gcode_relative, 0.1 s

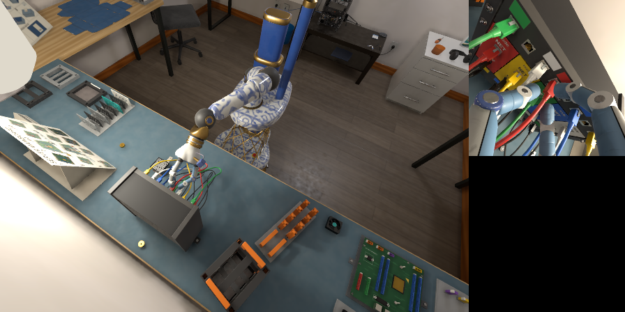R 809 11 235, 84 -2 -55, 19 -93 33, 20, tips 0 -18 146, 15 9 147, -16 9 146. Base. Camera 1023 295 953, -49 -18 -85, -44 89 7

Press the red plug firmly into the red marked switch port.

G91 G1 X0.2 Y-0.3 Z1.2 A-0.2 B-0.4 C0.1 S17.2
M100 (thumb) 0.0 1.5 -1.0
M100 (index) -3.7 -2.1 0.1
M100 (middle) 1.7 -1.2 0.3
